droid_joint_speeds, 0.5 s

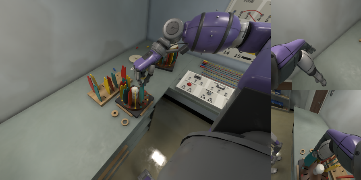R joints 97 93 -84 118 126 -62 -50, 329 -280 233, -13 14 -98, 39 91 8, 0, tips 15 41 123, 16 54 125, 6 45 64, -10 43 56. L joints 100 65 -46 119 76 -100 45, 448 271 412, 0 0 -100, -100 0 0, 96, tips 15 12 123, 21 -106 124, 4 -106 125, -13 -107 122. Torso joints 490. Base. Head -41 49. Camera 113 -51 558, 49 -42 -76, -65 -76 0

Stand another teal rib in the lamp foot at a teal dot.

[-0.04, -0.01, -0.03, -0.01, -0.01, 0.05, -0.04, 1.00, 0.000, 0.000, 0.000, 0.000, 0.000, 0.000, 0.000, 0.000, 0.000, 0.000, 0.000, 0.000, 0.00, 0.00, 0.00, 0.00, 0.00, 0.00, 0.00, 0.00, 0.000, 0.000, 0.000, 0.000, 0.000, 0.000, 0.000, 0.000, 0.000, 0.000, 0.000, 0.000, 0.000, 0.000, 0.000, 0.000, 0.00, 0.00]
